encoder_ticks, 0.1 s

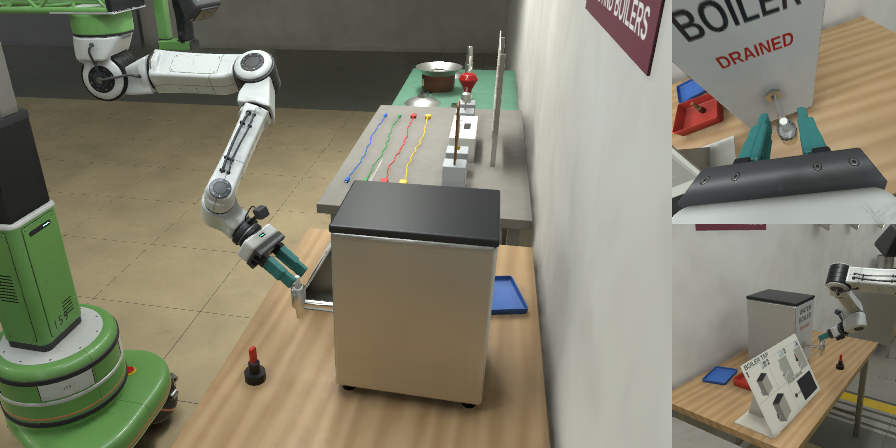R joints -8 93 124 105 -20 -68 63, 864 -256 210, 81 -19 -55, -22 -98 0, 38. Torso joints 548. Base. Camera 1245 -1320 888, -23 87 -44, 97 25 -3
1953,3110,3462,3238,1818,1278,2762,38,548,0,0,2048

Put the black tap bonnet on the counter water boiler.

1934,3130,3419,3280,1760,1259,2745,41,548,0,0,2048
